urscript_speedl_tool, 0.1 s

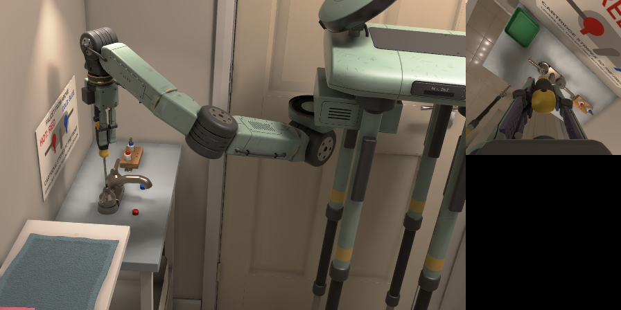R -291 718 1347, 0 100 0, -62 0 78, 31. Camera 954, 3 49 87, 100 -6 0

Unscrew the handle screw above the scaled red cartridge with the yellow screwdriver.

speedl(in_tool([0.006, 0.000, 0.000, 0.00, 0.06, -2.19]), a=5)
rq_move(210)
